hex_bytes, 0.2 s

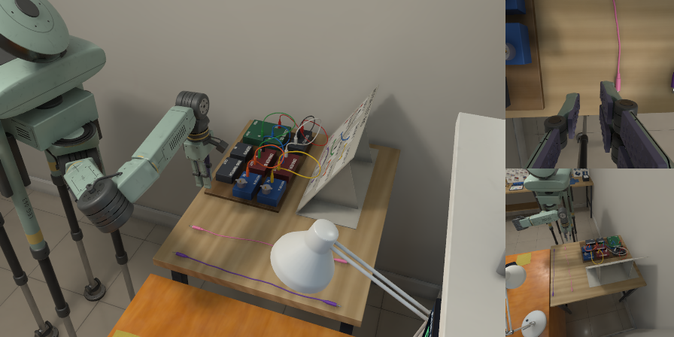R -138 903 1108, 9 100 -4, -39 0 -92, 21. Base. Camera 1059, 0 61 79, 100 0 0

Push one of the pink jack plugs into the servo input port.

8079C29EA80C75C7D8D36800800800
